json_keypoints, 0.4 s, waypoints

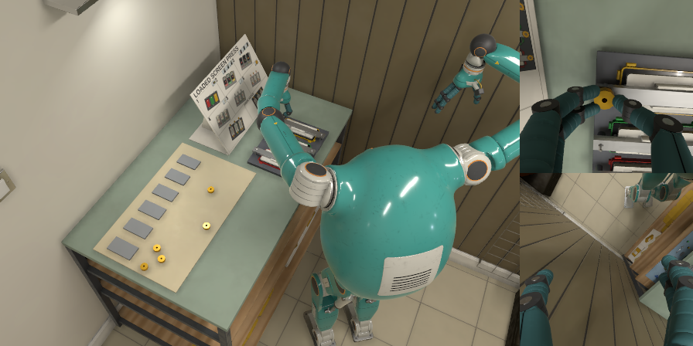R 267 -350 1153, 0 0 -100, 0 100 0, 126, tips 0 -75 146, 12 74 147, -12 74 147. L 633 161 861, 0 0 -100, -64 -77 0, 14, tips 0 16 145, 12 -16 146, -12 -15 146. Base. Camera -711 571 2262, 60 -15 -79, -23 -97 0
{"right": {"points": [267.5, -349.4, 1272.8, 267.4, -422.6, 1152.9, 267.4, -276.5, 1152.8], "thumb": [0.0, -74.9, 145.6], "index": [11.5, 73.6, 146.7], "middle": [-11.5, 73.6, 146.7]}, "left": {"points": [632.6, 161.0, 981.2, 621.9, 148.3, 861.1, 643.6, 174.3, 861.2], "thumb": [0.0, 15.9, 144.5], "index": [11.5, -15.5, 146.0], "middle": [-11.5, -14.5, 145.7]}, "base": [0.0, 0.0, 0.000]}

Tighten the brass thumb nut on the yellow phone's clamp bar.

{"right": {"points": [267.2, -350.0, 1273.0, 267.2, -423.1, 1153.1, 267.4, -277.0, 1153.0]}, "left": {"points": [632.1, 162.8, 981.0, 622.3, 162.3, 861.0, 642.3, 162.2, 861.1], "thumb": [0.0, -4.9, 134.3], "index": [11.5, 0.7, 139.6], "middle": [-11.5, 2.4, 138.5]}, "base": [-0.1, 0.2, 0.000]}
